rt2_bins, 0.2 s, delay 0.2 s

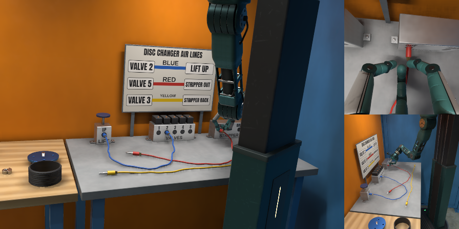R 304 -423 917, 36 -25 -90, -77 -62 -13, 20, tips 0 -22 152, 19 11 153, 10 -6 134. Base. Camera -529 927 1356, 63 -74 -24, -74 -66 8

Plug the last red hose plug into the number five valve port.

0 139 163 128 127 130 148 221 128 128 128 128 128 128 128 128 128 128 128 128
